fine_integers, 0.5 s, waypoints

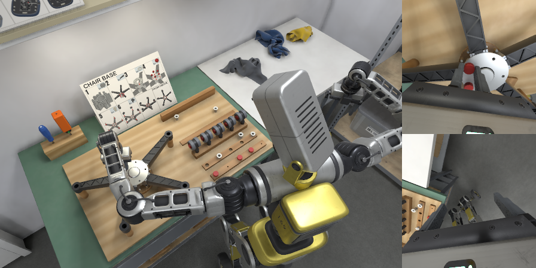R 300 -380 257, 0 0 -100, -57 -82 0, 110. L 394 558 118, 0 0 -100, -21 -98 0, 24. Base. Camera -231 401 1124, 55 -18 -81, -31 -95 -1
29967,-38042,25735,-29941,9449,17,11000,39441,55800,11769,31232,-3306,-33,2371,0,0,0

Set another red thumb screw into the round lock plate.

30018,-38006,25736,-29949,9449,25,11000,39546,55814,11562,24876,-19183,-17,1401,1,-2,-1
